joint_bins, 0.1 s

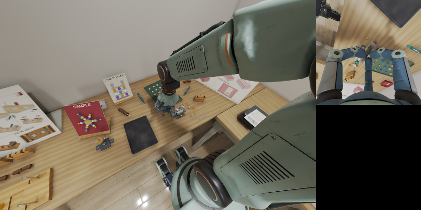R joints 1 -10 131 -1 48 -1, 288 -8 129, 0 -1 -100, 100 2 0, 10, tips 0 -15 133, 10 6 132, -10 6 132. Torso joints 166. Base. Head -28 55. Camera 44 176 605, 51 -27 -82, -47 -88 0

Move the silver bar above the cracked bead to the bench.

119 132 132 125 120 138 14 128 128 128 128 128 128 128 128 128 128 128 128 128 128 128
